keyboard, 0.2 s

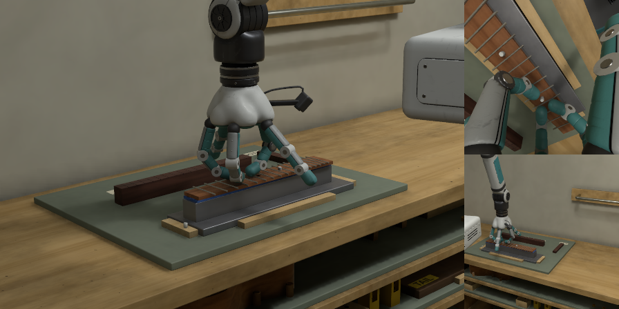R 7 348 1161, 0 100 0, -76 0 -65, 20, tips 0 -18 133, 112 -37 130, 11 15 132, -11 15 133, -111 -36 131. Base. Camera 415, -1 26 97, 100 2 0

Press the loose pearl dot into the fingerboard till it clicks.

> r3 index 1 0 -1
